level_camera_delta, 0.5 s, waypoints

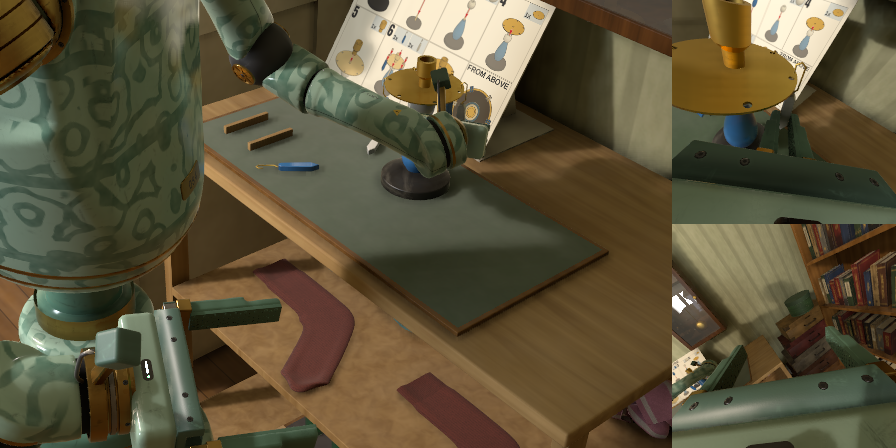R -18 572 635, 95 7 29, 27 25 -93, 110. L 221 801 1456, 27 37 89, 96 0 -29, 13. Base. Camera 1656, 2 56 83, 100 -4 0

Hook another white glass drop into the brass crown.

R500500500 L499511500500500501487 B500500500
